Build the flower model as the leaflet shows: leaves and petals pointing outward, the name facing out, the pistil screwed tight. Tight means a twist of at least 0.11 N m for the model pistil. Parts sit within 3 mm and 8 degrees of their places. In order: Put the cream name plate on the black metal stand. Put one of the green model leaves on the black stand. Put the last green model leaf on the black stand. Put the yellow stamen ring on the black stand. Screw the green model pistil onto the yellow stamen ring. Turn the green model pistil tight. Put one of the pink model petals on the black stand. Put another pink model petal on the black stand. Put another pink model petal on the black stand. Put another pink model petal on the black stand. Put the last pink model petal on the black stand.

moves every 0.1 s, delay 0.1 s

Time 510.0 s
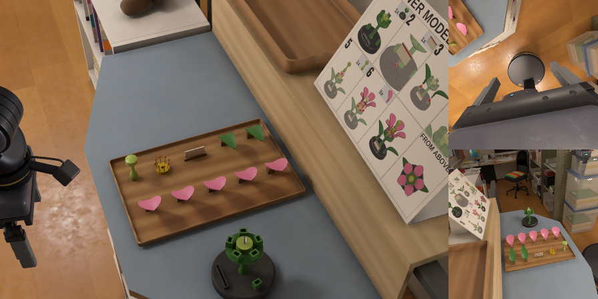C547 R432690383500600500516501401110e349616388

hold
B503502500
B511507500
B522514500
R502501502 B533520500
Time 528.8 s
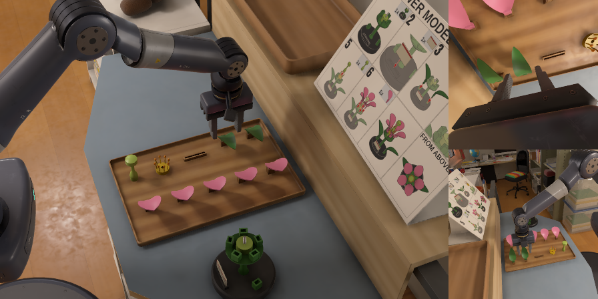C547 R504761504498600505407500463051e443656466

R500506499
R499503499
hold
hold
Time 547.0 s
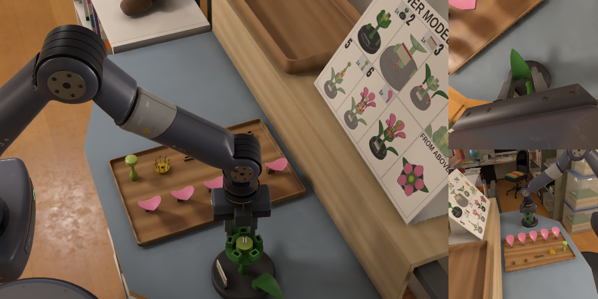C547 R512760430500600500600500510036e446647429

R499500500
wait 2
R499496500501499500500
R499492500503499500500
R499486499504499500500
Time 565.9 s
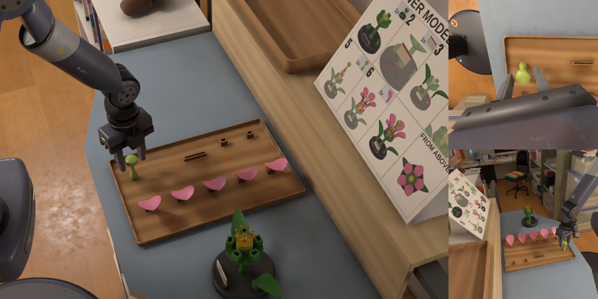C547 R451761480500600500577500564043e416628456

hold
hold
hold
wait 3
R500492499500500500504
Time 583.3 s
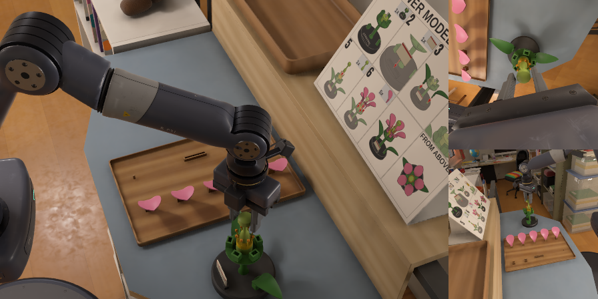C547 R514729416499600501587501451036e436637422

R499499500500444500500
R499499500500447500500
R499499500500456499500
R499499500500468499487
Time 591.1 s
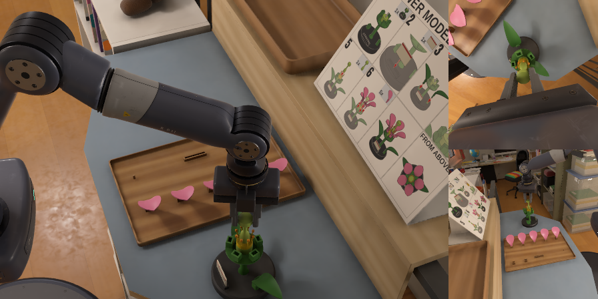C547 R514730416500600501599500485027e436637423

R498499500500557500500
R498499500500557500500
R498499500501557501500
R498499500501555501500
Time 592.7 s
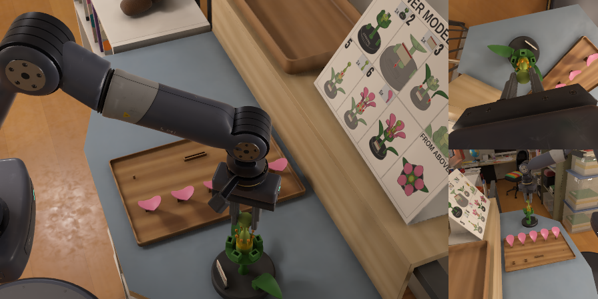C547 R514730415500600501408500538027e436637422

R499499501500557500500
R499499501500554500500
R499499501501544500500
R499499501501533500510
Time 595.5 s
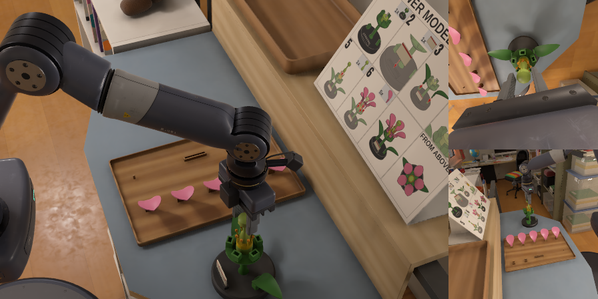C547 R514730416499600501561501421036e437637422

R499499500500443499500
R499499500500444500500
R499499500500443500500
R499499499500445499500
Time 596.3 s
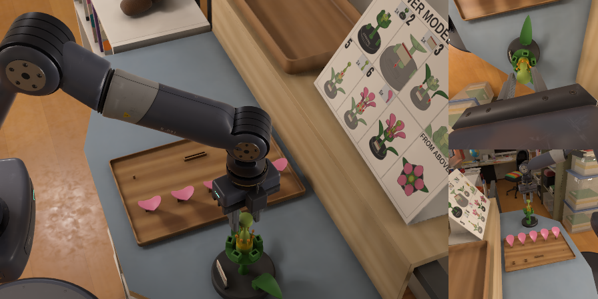C547 R514730416499600501586500552030e436637422

hold
R499499499500500500500
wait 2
R499499499500512500507
R499499500500525500500
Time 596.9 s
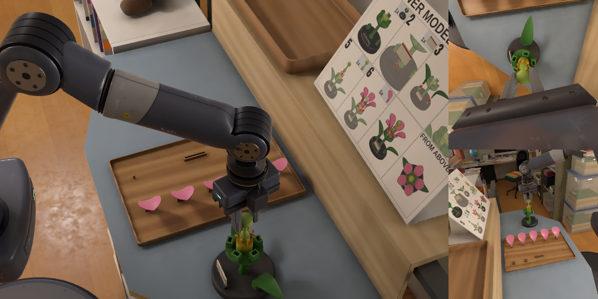C547 R514730416499600501586500552027e437637422

R499499499500538500500
R499499499500550500500
R499499499500555500500
R498499499500554500500
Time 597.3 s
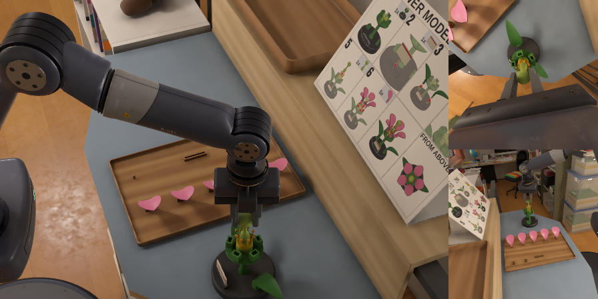C547 R514730416500600501600500492027e437637422

R498499499500555501500
R498499499500555501500
R498499499500554501500
R498499500500555501500
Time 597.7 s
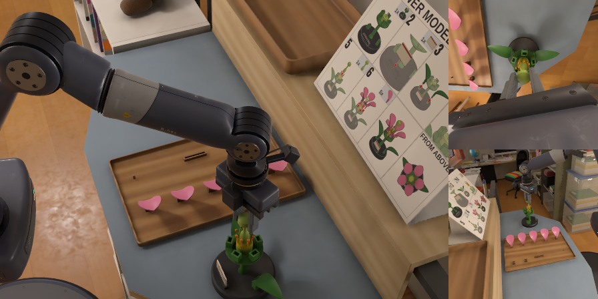C547 R514730416500600501561501421027e436637422

R497499500500555501500
R497499500500555501500
R497499500500555501500
R497499500501555501500
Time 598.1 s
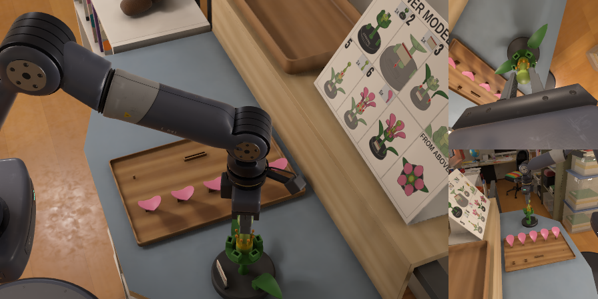C547 R514730415500600500483501402027e436637422

R497499501501555501500
R497499501500555501500
R498499501500556500500
R498499501500555500500
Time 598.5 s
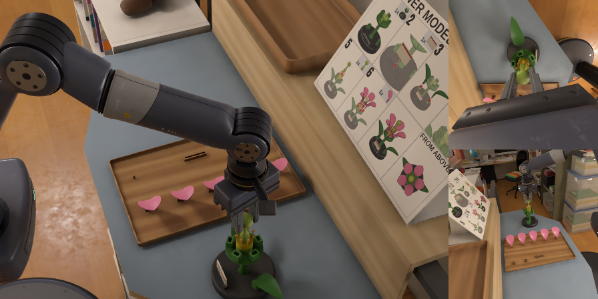C547 R514730415500600501415500447027e437637422

R498499501501554500500
R498499501501555500500
R498499502500555500500
R499499502500554500500
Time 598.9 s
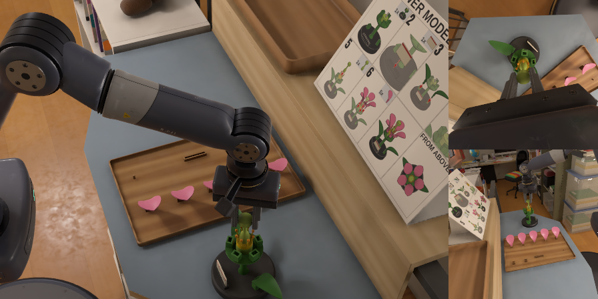C547 R514730415500600501403500526027e436637422

R499499501501543500500
R498499500501531500500
R498499500500518500500
hold
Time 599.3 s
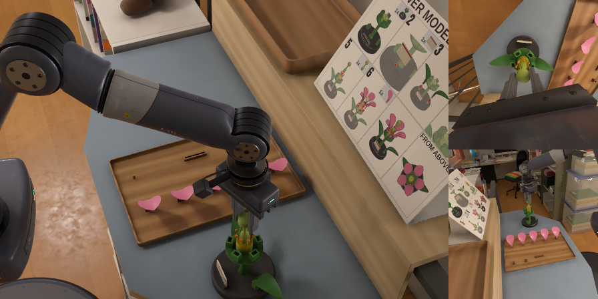C547 R514730416500600501433499574028e436637422

R498499500
hold
R498499500500500501511
hold
hold
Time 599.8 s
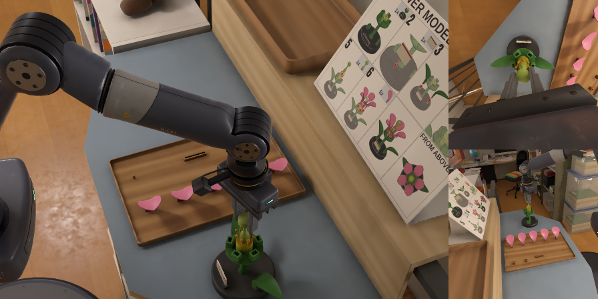C547 R514730416500600501435499576030e437637422

hold
hold
hold
R499492500
R498483500
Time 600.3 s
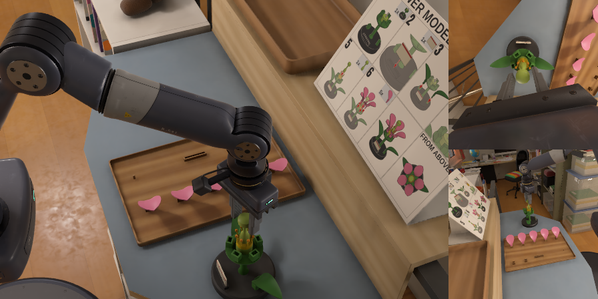C547 R514730416499600501435499576038e437637422

R497477505500498499500
R495478513500495500500
R491488527501488500500
R486500540501479500524
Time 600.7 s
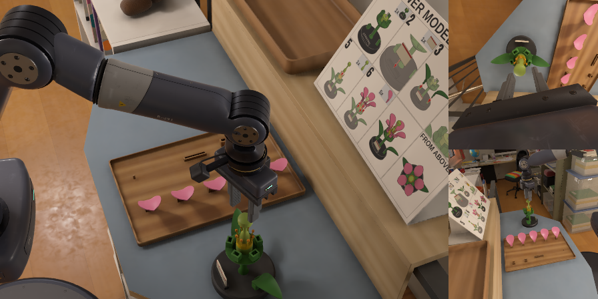C547 R513722418500600501432499573038e433634424

R483512550501468500500
R483521554502461500500
R482527557502458500500
R482528555502459500500
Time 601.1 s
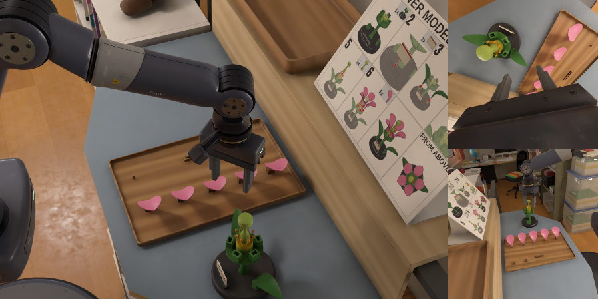C547 R507726439499600502407498537060e430632432

R484532549503460500500
R486537541503464499500
R490539528502473499500
R494538517502483499500
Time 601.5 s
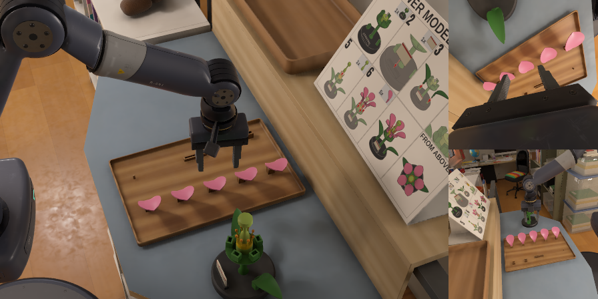C547 R500741460498600504402499479062e433635441

R497531508501491500500
R499521503
R500510500
hold
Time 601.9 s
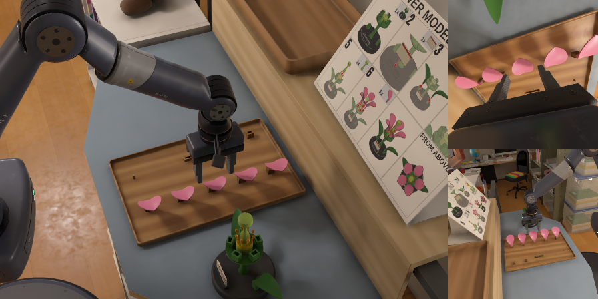C547 R499754465497600505407499462062e438640445

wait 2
R499499499
hold
R499499498
hold
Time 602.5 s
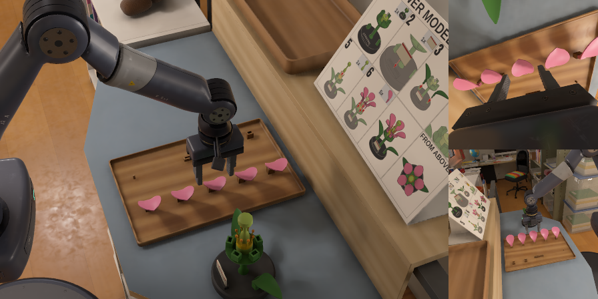C547 R498755465497600505407499463062e438641445

hold
hold
R499502499501500499500
R500505499
R500508499
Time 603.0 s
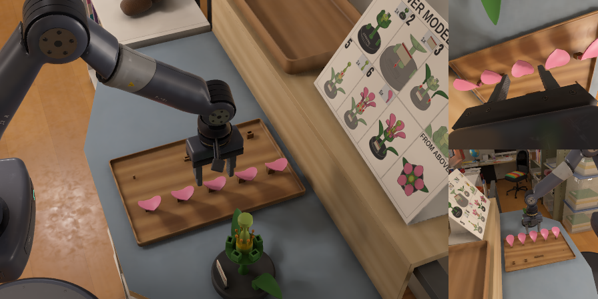C547 R498756465498600506407500463062e438641445

R499510500
R499511500
R499509499
R499505499
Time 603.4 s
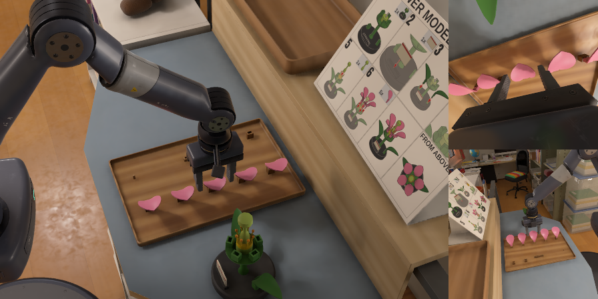C547 R499761465498600506407500463062e440643445

hold
R500500500
R500499500500500500460
R499499499500500500460
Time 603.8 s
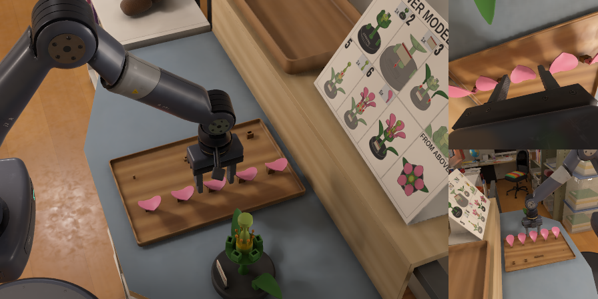C547 R499762465498600506407500463062e441644446

R499499499500500500460
R499500499500500500460
R499500499500500500490
R499499499500500500490
R499499499500500500490
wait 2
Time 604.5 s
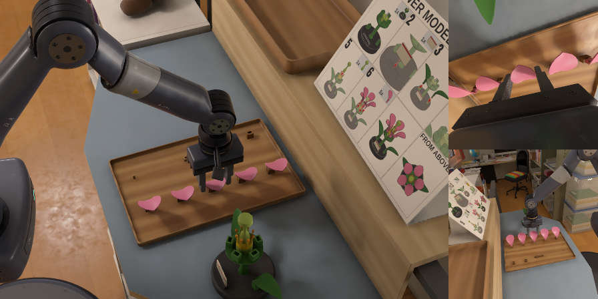C547 R499762465498600506407500463049e441644446

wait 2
R499492499
R500483498
R501474495
R503467490
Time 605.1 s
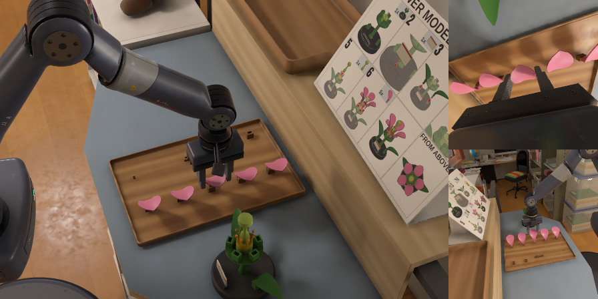C547 R499757464498600506407500463049e440642445

R507459479500498500500
R512455467499496500500
R516456458499495499500
R518458453499494499500
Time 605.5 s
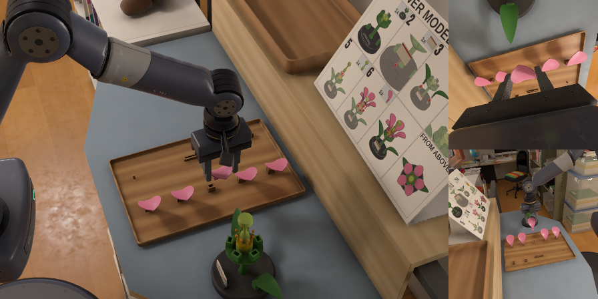C547 R503739454498600505409500459049e434636440

R518461452499494500500
R519461452498494500500
R519461451498494499500
R519462451499494499500
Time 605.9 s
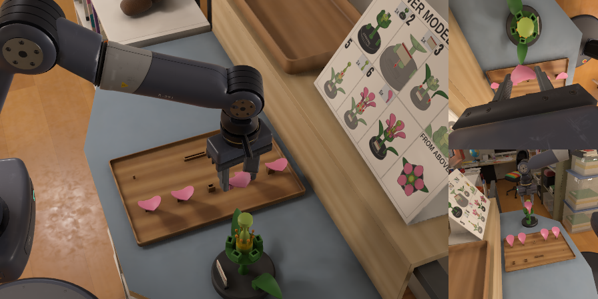C547 R512722433498600504413500451049e433634430

R519464452499494500500
R518467453498494500500
R516478457498495499500
R513495463499495499500
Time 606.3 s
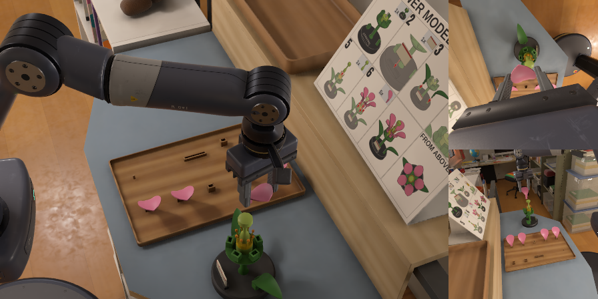C547 R520707412499600502418500443049e437637422

R508520477499496500500
R503540489499496500500
R498547500499497499500
R496544503500498499500
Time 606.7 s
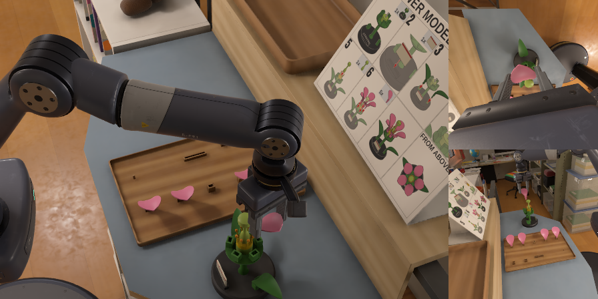C547 R523718404499600501422500438049e442643417

R496533503
R497522502
R498510502
R499503501
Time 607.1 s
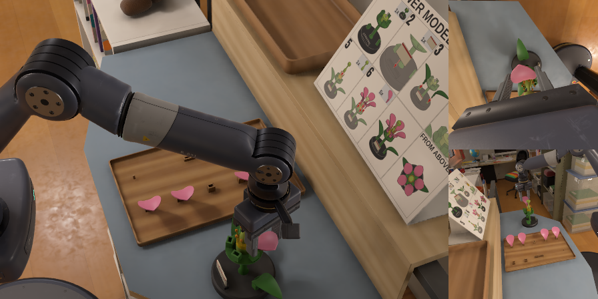C547 R522731405499600501422500437049e443645417

hold
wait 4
R499499501
hold
hold
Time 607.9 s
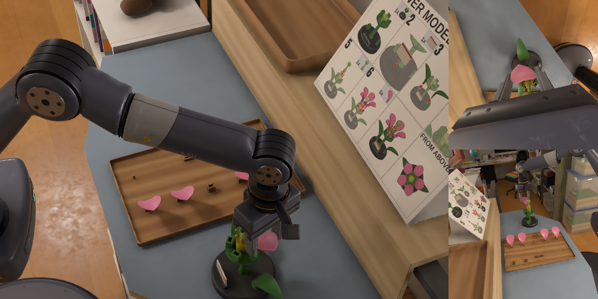C547 R522732405500600501422500437049e443645417

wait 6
R499500500499500500500
R499501499
R499503500
R499504500
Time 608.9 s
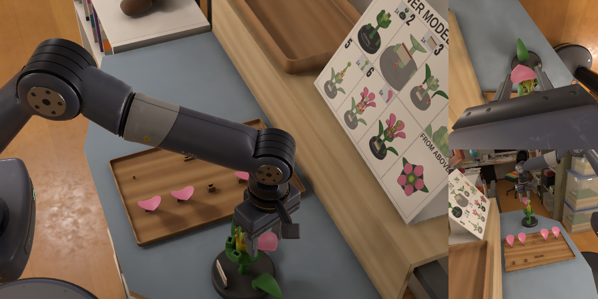C547 R522732405499600500422500437049e444645417

R499504500
R499504500
R499506500
R499507500
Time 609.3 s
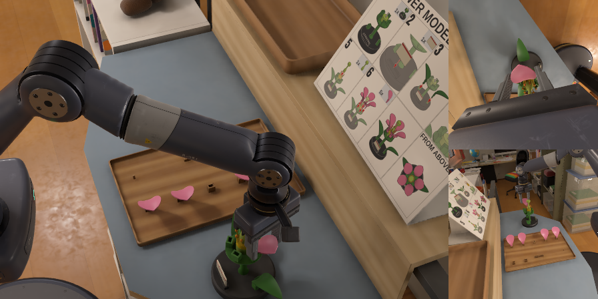C547 R523735405499600500422500437049e444646417

R499506500
R499505500
hold
hold
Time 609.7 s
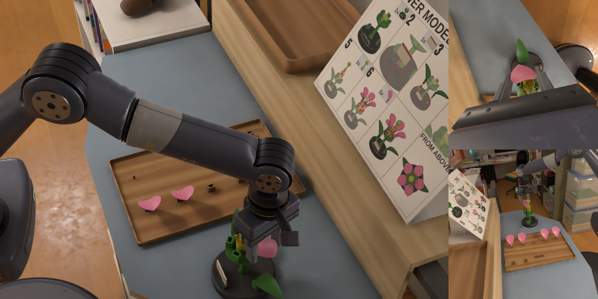C547 R523737405499600500422499437049e445647417

hold
R499500500500500500510
R499500500500500500507
hold
hold
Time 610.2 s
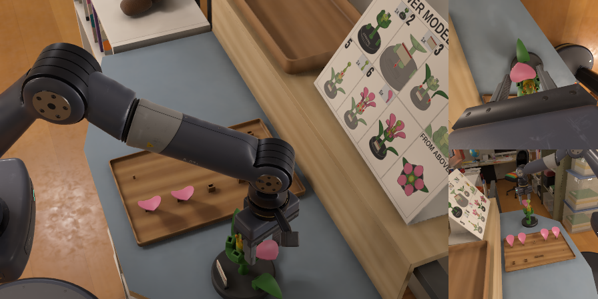C547 R523738405499600500422499437056e445647417

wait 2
R499491499
R498483500
R497474502
R494471506
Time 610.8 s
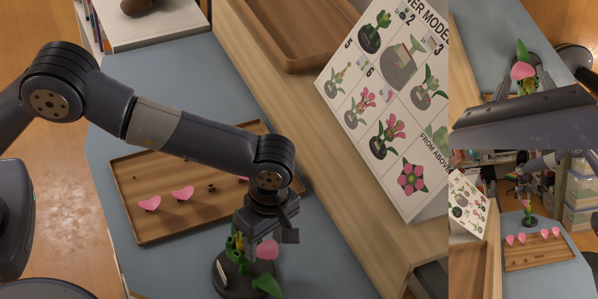C547 R522734405499600500422500437056e444645417

R487474515500502500500
R479483525501504500506
R471496536501506500500
R465509544501507501500
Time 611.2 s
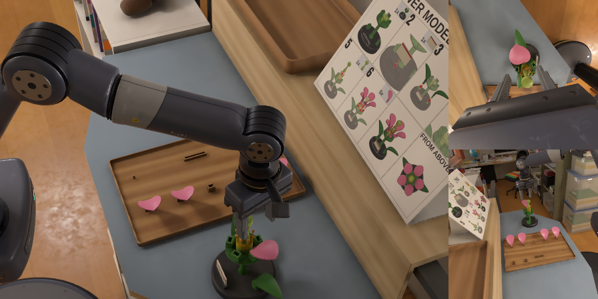C547 R518724411500600500421500439056e438638421

R462518548502508501500
R463521546502508501500
R462522547502508501500
R463522547502508500500
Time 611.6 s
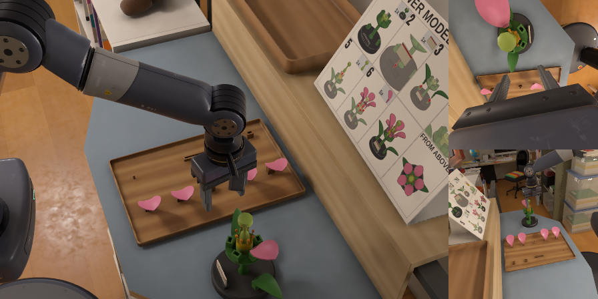C547 R502731431499600502414500449062e429630429

R464525546502508500500
R467528542502508501500
R472533534502506501500
R481533523502503501500
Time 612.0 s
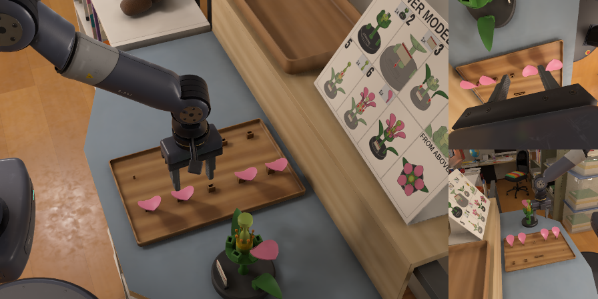C547 R486742452498600504408500460062e424628437

R490528512
R496520504
R499511500
hold
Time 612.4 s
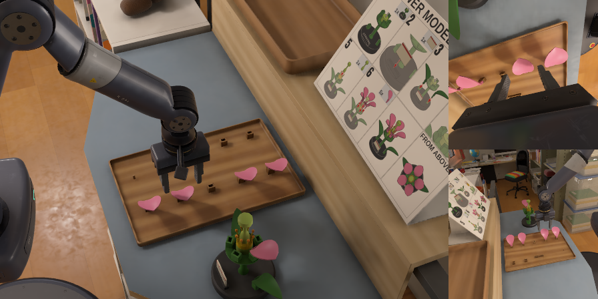C547 R481754458497600506407500463062e428631441

hold
hold
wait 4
R499502499
R499505499
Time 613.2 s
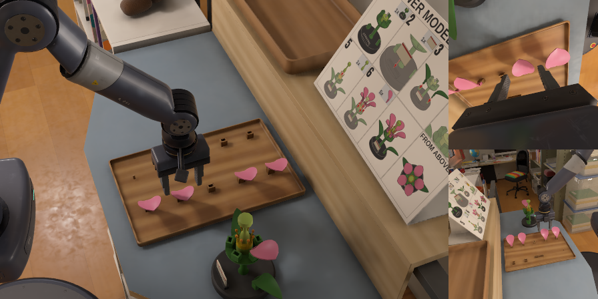C547 R481755458498600506407500463062e429632441

R499509499499501499500
R499511499
R499511499500500500500
R500508499
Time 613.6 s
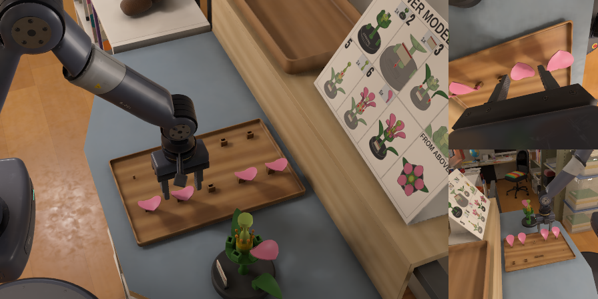C547 R481760458498600505407500463062e431633442

R500505500
hold
hold
R500500499500500500460
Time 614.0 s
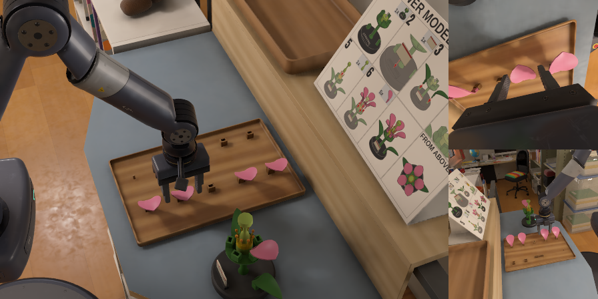C547 R481762458498600505407500463062e433635442

R499500499500500500460
R499499499500500500460
R499499499500500500460
R500499500500500500490
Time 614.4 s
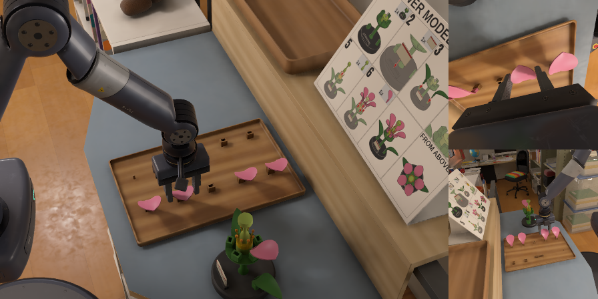C547 R481762458498600505407500463049e433635442

R500499500500500500490
R499500499500500500490
R499500499
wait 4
R499491499
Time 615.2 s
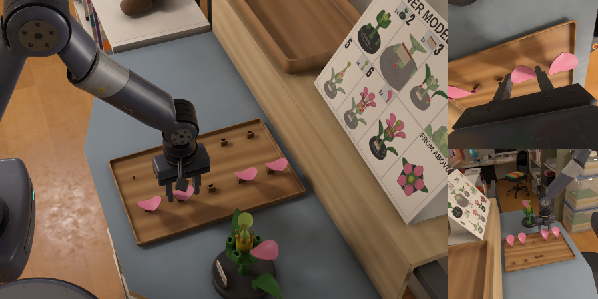C547 R481762458498600505407500463049e433635442

R500483498
R503477491500501500500
R507472481500504500500
R512467468500511500500
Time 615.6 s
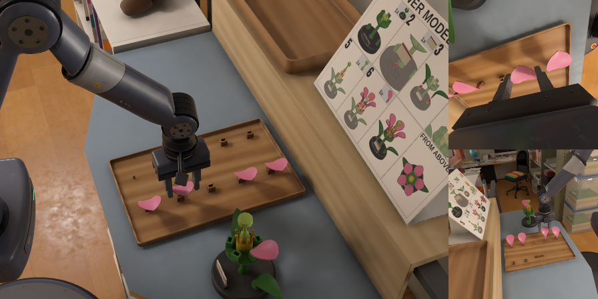C547 R482756456498600505407500464049e430632441

R517462458499518501500
R519461453498523501500
R520462452498525501500
R520461451498526501500
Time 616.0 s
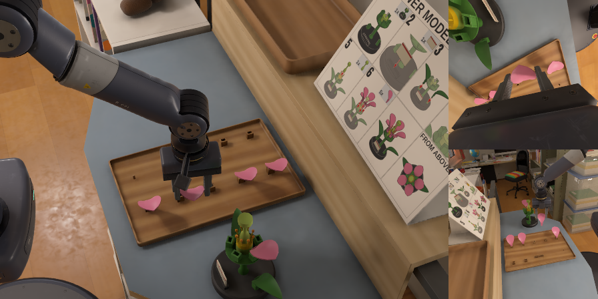C547 R489740440498600505401499487049e424628432

R520462451497527501500
R520464452497526500500
R520468453498525500500
R518481458498521500500
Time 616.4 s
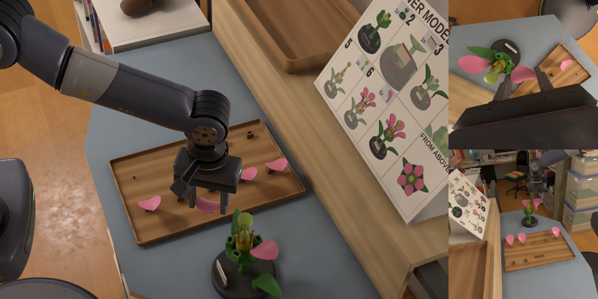C547 R498724419498600503404498527049e423627424

R516497467498516500500
R513517479499511499500
R508531490500507499500
R504530498500504500500
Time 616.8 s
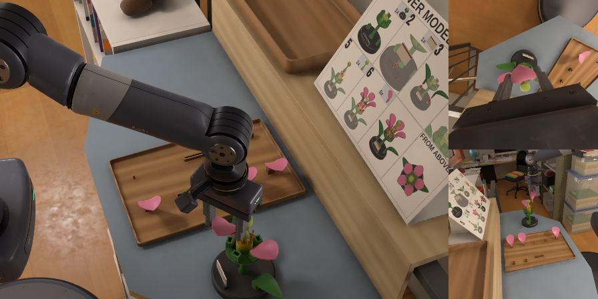C547 R505722404499600501414498551049e429631418

R502521501
R500511502
R499504501
hold
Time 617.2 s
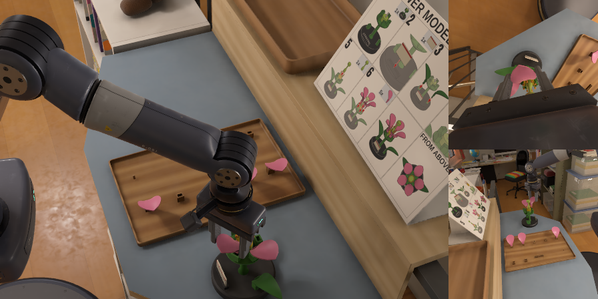C547 R507732404499600501416498554049e433635417

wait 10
R499500501
R499502501
R499503500499500500500
R499504500
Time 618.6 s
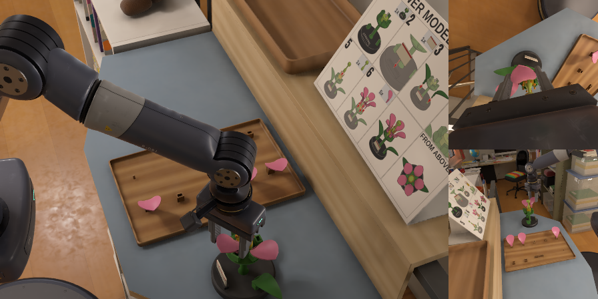C547 R507732404499600501416498554049e433635417

R499504500
R499504500
R499506499
R499507500
